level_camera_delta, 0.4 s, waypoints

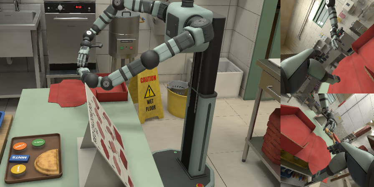R -298 715 1813, -5 95 -31, -10 -32 -94, 81, tips 12 -11 103, 18 89 104, 3 89 105, -10 91 102. L -258 696 1559, -26 77 58, 33 64 -70, 64, tips 12 -1 105, 18 -77 105, 3 -78 105, -11 -78 102. Base. Camera 1674, 2 44 90, 100 -5 0

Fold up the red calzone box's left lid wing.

R501499499500500500500t500500501i500500500m500500500r500500500 L500500499500500500501t500499500i500500500m500500500r500500500 B563498563
